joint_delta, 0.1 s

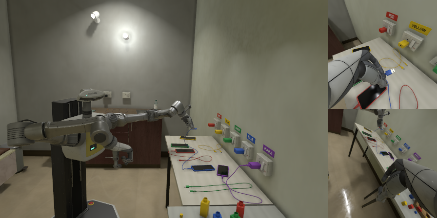R joints 98 101 -82 112 133 -59 -32, 543 -368 202, 4 8 -100, 50 86 9, 8, tips 17 33 122, 18 68 123, 7 47 80, -11 43 71. L joints 66 70 -43 102 55 -105 141, 722 447 195, 54 -19 -82, 3 -97 24, 0, tips 19 -46 123, 19 -61 123, 7 -49 69, -11 -46 61. Torso joints 516. Base. Camera 1037 -1259 690, -31 93 -19, 95 32 4

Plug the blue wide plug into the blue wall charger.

R500501500501501500500500t500500500i500501501m500500500r500500500 L515477491488482469543500t505469479i507529477m500500499r500500499 B500500500
